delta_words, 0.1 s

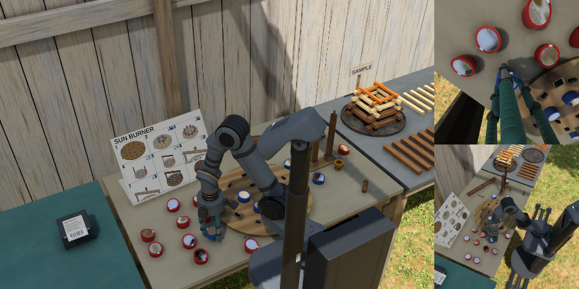R -73 1369 1197, 0 100 0, -54 0 84, 52. Base. Camera 1409, -3 62 79, 100 4 0

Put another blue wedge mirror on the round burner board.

R right 10 up 31 away 7 tipaway 0 close 6 B500500500
